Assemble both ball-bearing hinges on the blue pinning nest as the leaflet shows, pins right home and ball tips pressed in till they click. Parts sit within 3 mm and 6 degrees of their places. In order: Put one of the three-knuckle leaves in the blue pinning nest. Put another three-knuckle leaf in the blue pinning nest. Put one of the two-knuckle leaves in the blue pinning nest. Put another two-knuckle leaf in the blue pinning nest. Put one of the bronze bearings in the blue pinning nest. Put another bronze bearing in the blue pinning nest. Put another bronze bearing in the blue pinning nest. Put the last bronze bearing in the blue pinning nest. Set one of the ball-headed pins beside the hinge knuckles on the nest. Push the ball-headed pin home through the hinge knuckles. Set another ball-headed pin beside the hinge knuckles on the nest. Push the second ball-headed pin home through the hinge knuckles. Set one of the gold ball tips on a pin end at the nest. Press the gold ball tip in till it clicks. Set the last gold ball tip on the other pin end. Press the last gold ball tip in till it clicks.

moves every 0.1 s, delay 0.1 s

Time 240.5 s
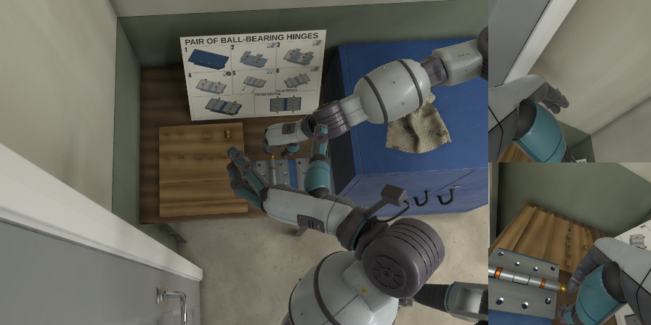C573 R523828357494599489402496520010t521535653i523578654m509554593e657745396 L512669308481537591595485526119t521514652i530370654m506370654e522746217

R492484511499496500500i501493498
R484475513499496500500t500499500i500500499
R470481518499496500500i498509502
R458494523499496500500i498510502e467506496
R451502525500496500500i499508502
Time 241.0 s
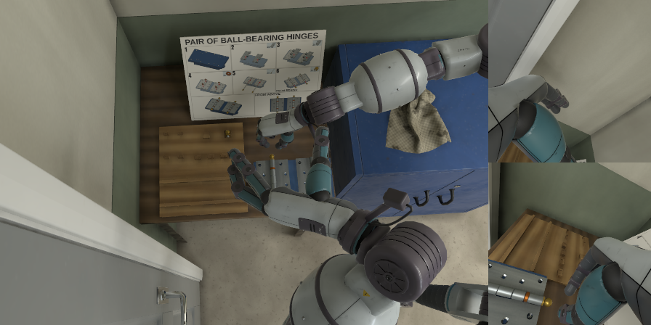C573 R516820363495599488401496513008t521535653i524573653m509554593e654743397 L512669307481536591595485526119t521514652i530370654m506370654e522746216

R450502525500496500500
R452504524500496500500
R454504524500497501500
R463513519501498501500
R475523513501498500500
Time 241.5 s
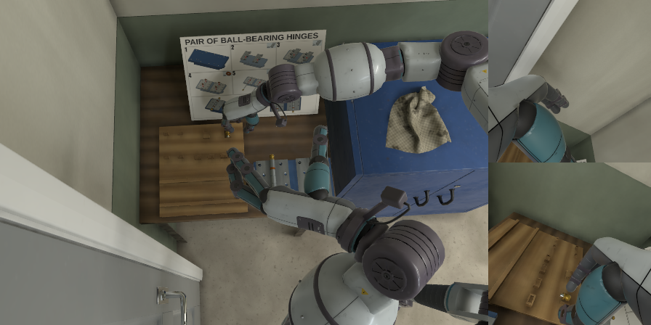C573 R493821374497599486400498506013t521535653i523581655m509554593e631750391 L512669307481537591595485526119t521514652i530370654m506370654e522746216

R488525507
R496518504e495505496
R501510501
hold
hold
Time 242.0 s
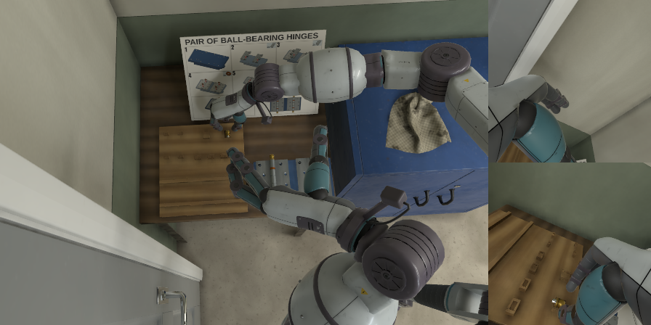C573 R484831378497599486400498504013t521535653i523581655m509554593e623754387 L512669307481537591595485526119t521514652i530370654m506370654e522746216

hold
R499504497500501501500
R499507494
R500510493
R501510495
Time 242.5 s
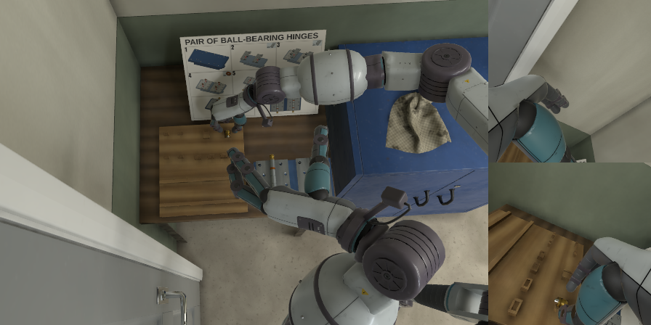C573 R484832377496599486400497505013t521535653i523581655m509554593e624755387 L512669307481537591595485526119t521514652i530370654m506370654e522746216

R501510497
R500508499
R499505500
hold
hold
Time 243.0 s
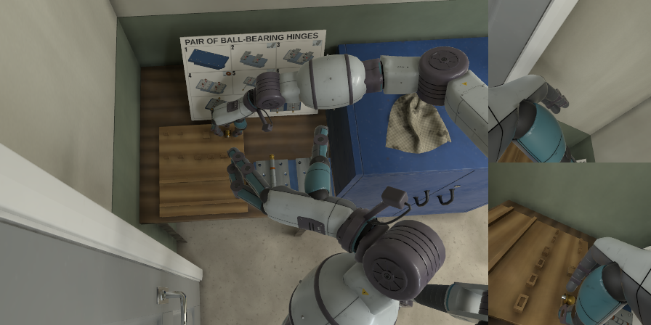C573 R484836376496599486400497505013t521535653i523581655m509554593e623757386 L512669307481536591595485526119t521514652i530370654m506370654e522746216

Rt500502500i500499500
Rt500505500i500496500
hold
Rt500504500i500496500
Rt500499500i501496500
Ri501496500
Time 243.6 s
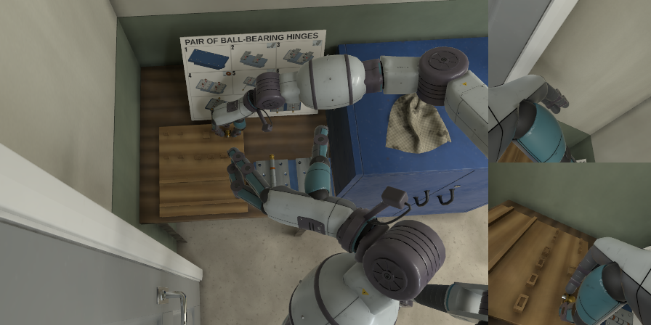C573 R484837376496599486400497505007t522538653i524577655m509554593e623757386 L512669307481536591595485526119t521514652i530370654m506370654e522746216

Ri501495500
R500500500t500504499i500497499
Rt500507498i500495498m500500498
Rt500508498m500500496
Rt501506499i501496499
Rt501504500m500500496
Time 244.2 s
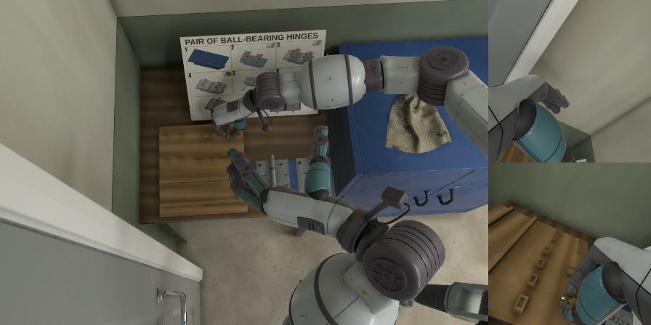C573 R484836376496599486400496505002t521541652i524572654m509554591e623757386 L512669307481536591595485526119t521514652i530370654m506370654e522746216

Rt501504500i501495499m500500496
R500499500m500500496
R500491500t500505499m500500497
R501481500t500506498i500495498
R505471499t501508498i501494498m500500498
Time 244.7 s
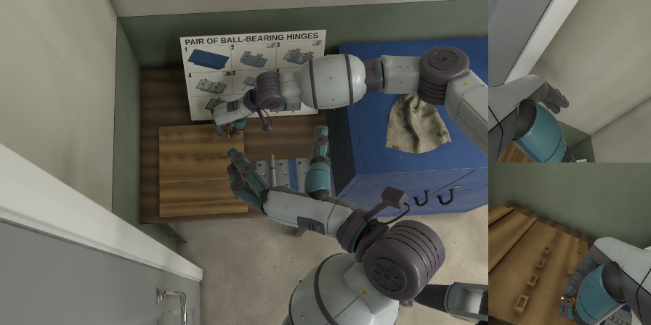C573 R484836376496599486400497505001t521541653i525571654m509554586e624756386 L512669307481536591595485526119t521514652i530370654m506370654e522746216

R514469496t501508498i501493498m500501497
R529477493t501509498i501492498e529482515
R543487490t501509497i501491497m500501498
R552495488499499499500t502511497i502490497m500500499
R554498487t502511497i502489497
